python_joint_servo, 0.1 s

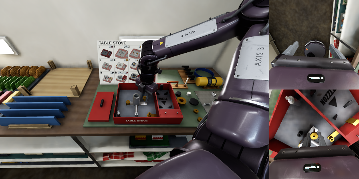R joints -27 132 14 116 -56 24 40, 426 -343 79, 0 0 -100, -99 -16 0, 25. L joints 8 130 -13 117 -68 34 -19, 354 448 162, 0 0 -100, 71 -71 0, 110. Torso joints 621. Base. Head -36 43. Camera 121 -49 537, 59 -43 -68, -59 -81 0
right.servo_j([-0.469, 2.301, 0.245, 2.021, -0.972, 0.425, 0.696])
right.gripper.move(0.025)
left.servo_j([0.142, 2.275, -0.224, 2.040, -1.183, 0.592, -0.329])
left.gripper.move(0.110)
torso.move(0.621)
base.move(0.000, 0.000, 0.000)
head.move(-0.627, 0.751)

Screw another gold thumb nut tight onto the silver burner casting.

right.servo_j([-0.488, 2.297, 0.243, 2.021, -0.957, 0.405, 0.697])
right.gripper.move(0.000)
